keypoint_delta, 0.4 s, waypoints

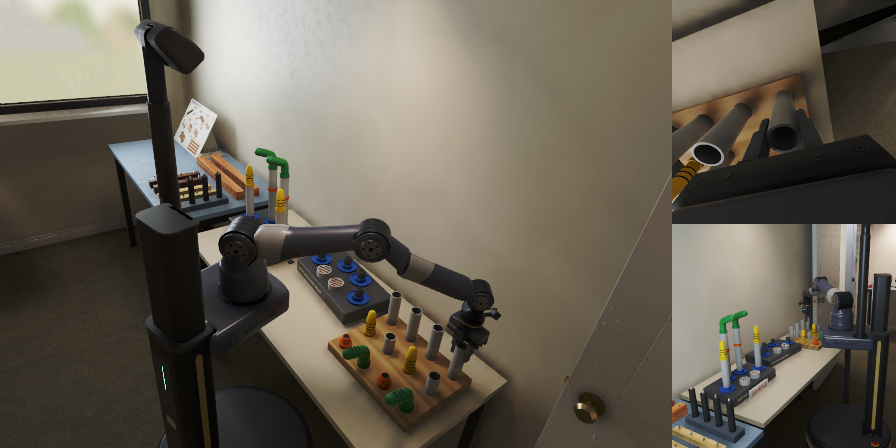R 454 952 946, -1 100 0, 60 1 -80, 37. Base. Camera 1085, 4 49 87, 100 -8 0

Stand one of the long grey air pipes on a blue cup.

R488367513506499491494499508 B500500500
